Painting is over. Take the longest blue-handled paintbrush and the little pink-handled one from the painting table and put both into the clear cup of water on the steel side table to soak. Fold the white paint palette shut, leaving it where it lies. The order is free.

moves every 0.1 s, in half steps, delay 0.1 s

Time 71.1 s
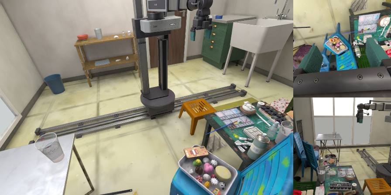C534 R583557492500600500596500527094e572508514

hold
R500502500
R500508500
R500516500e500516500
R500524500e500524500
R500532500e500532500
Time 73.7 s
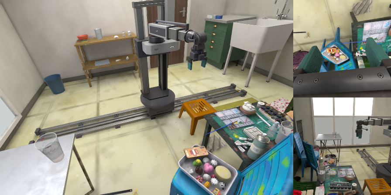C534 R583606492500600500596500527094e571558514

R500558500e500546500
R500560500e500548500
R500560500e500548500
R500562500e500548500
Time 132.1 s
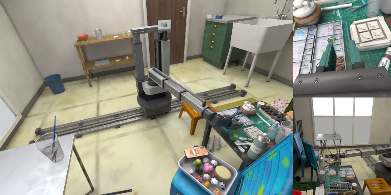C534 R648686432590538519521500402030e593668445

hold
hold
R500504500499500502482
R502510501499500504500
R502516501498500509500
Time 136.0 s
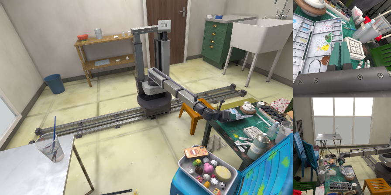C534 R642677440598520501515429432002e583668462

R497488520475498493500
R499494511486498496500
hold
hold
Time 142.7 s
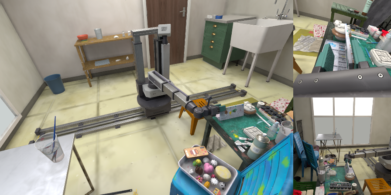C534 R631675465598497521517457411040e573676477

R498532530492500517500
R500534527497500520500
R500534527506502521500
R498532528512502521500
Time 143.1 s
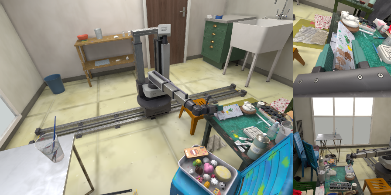C534 R631681471597509520522455414040e572676483

R496524528520504517500
R497514524527504513500
R497510520535506513500
R498510513537508512500
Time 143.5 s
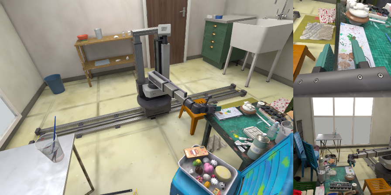C534 R630686476596519520525469408040e572676489

R498512509531508514500
R499514504524506512500
R501514502516504512500
R502516499510502512500
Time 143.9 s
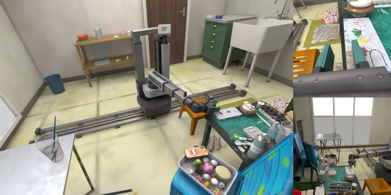C534 R630688478595523520522493403040e572677491

R502514499505502511500
R499512498504502507500
R499510498
hold
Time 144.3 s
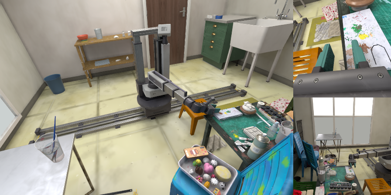C534 R630690478594528520521499402040e573676491

hold
R502508499501500504500
R502506499501500504540
R501502498502500501540
R500494500503500497540
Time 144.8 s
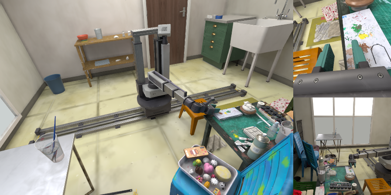C534 R630690478594528519520499402040e573677491

R495478506505500488540
R488460516504502478540
R472446533506506469537
R459440553505510467500
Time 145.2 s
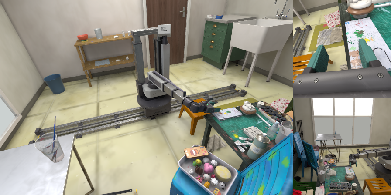C534 R628685480597516519519499402071e571677492

R448446573504514470500
R443458583503516476500
R439472591501518483500
R441480590500516487500
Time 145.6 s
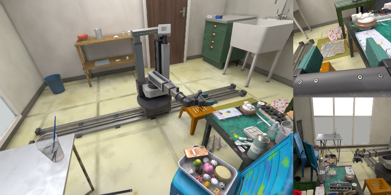C534 R617675495600498510510500400094e560676510

R451486577502514491500
R464490556500510494500
R480494533501506496500
hold
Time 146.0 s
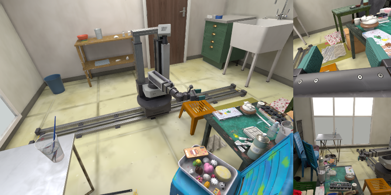C534 R608673509600492500500500400094e549676530

R500500500500500500500
hold
hold
hold
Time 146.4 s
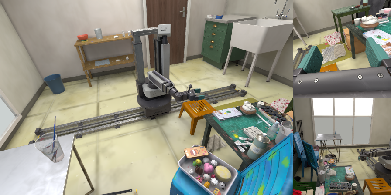C534 R608673510600492500500500400094e549676532

hold
hold
hold
hold
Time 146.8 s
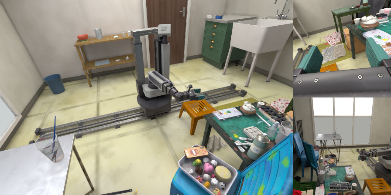C534 R608673510600492500500500400094e549676532

hold
hold
hold
hold
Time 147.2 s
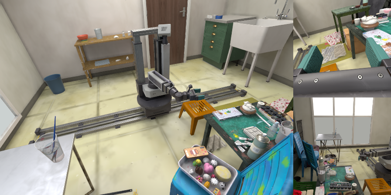C534 R608673510600492500500500400094e549676532

done
